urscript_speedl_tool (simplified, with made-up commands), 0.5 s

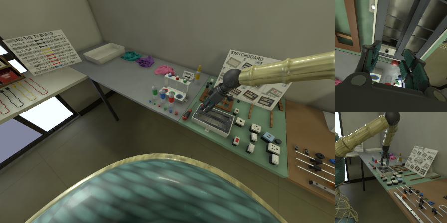R 242 518 468, -23 96 15, -54 1 -84, 55. Base. Camera 602, 0 77 63, 100 0 0

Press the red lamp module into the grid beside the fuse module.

speedl(in_tool([0.212, 0.091, -0.056, -0.01, 0.25, 0.00]), a=5)
rq_move(129)
set_base([0.000, 0.000, 0.000])
